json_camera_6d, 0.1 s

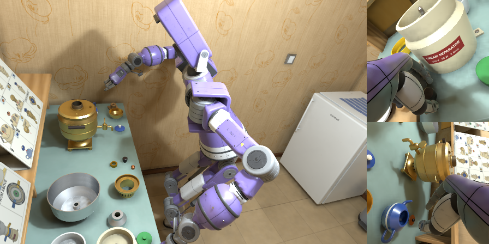R -429 -196 1432, -75 46 48, -20 53 -82, 14, tips 15 26 124, 15 67 125, 6 44 75, -10 41 66. L -104 496 835, -14 83 54, 85 -18 50, 37, tips 15 -21 124, 24 -73 125, 6 -73 125, -10 -40 66. Base. Camera 909, 16 -81 -56
{"right": {"position": [-0.429, -0.196, 1.432], "rotation": [0.632, 0.711, 0.309, -0.196, 0.532, -0.824], "gripper": 0.014, "thumb": [0.015, 0.026, 0.124], "index": [0.015, 0.067, 0.125], "middle": [0.006, 0.044, 0.075], "ring": [-0.010, 0.041, 0.066]}, "left": {"position": [-0.104, 0.496, 0.835], "rotation": [-0.516, -0.525, 0.677, 0.845, -0.182, 0.503], "gripper": 0.037, "thumb": [0.015, -0.021, 0.124], "index": [0.024, -0.073, 0.125], "middle": [0.006, -0.073, 0.125], "ring": [-0.010, -0.040, 0.066]}, "base": [0.000, 0.000, 0.000]}

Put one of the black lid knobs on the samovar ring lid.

{"right": {"position": [-0.429, -0.196, 1.432], "rotation": [0.632, 0.711, 0.309, -0.196, 0.532, -0.824], "gripper": 0.014, "thumb": [0.015, 0.026, 0.124], "index": [0.015, 0.068, 0.125], "middle": [0.006, 0.044, 0.074], "ring": [-0.010, 0.041, 0.066]}, "left": {"position": [-0.104, 0.497, 0.835], "rotation": [-0.516, -0.524, 0.678, 0.845, -0.180, 0.504], "gripper": 0.036, "thumb": [0.015, -0.023, 0.124], "index": [0.024, -0.072, 0.125], "middle": [0.006, -0.072, 0.125], "ring": [-0.010, -0.040, 0.066]}, "base": [0.000, 0.000, 0.000]}
